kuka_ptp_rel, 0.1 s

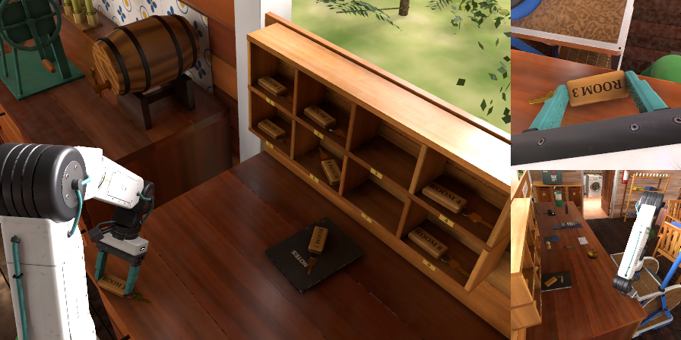R joints -45 16 127 13 71 13, 433 237 21, -52 -24 -82, -41 91 0, 79. Camera 271 -510 1008, 46 57 -68, 77 -63 -1

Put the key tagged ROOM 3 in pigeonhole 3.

PTP_REL {A1 0.25, A2 -1.45, A3 -0.80, A4 -0.50, A5 1.86, A6 -0.15}
GRIP(68.6)
